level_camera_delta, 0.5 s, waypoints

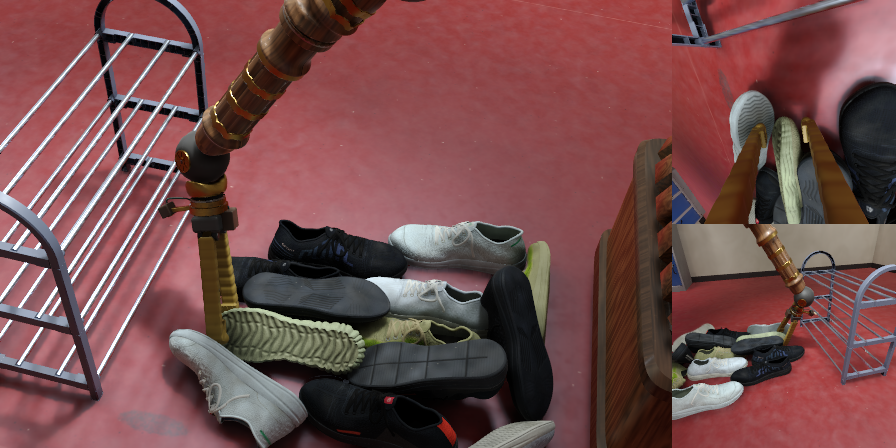R -157 1226 937, 12 86 -50, 18 47 86, 72. Camera 1277, 3 71 70, 100 -4 0

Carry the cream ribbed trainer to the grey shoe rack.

R521509491501500501500
